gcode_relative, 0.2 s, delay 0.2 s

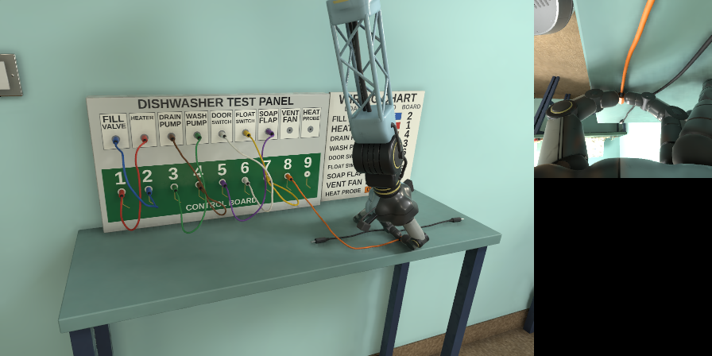R 505 -173 6, -4 -51 -86, 98 -20 7, 7, tips 0 -18 156, 30 125 156, 0 12 160, -30 124 158. Camera 118 626 450, 70 -62 -34, -66 -75 3

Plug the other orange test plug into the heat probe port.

G91 G1 X0.1 Y0.0 Z4.8 A0.0 B0.0 C0.0 S0.0
M100 (index) 0.0 2.7 -1.5
M100 (middle) 0.0 0.9 0.2
M100 (ring) 0.0 -3.4 1.9
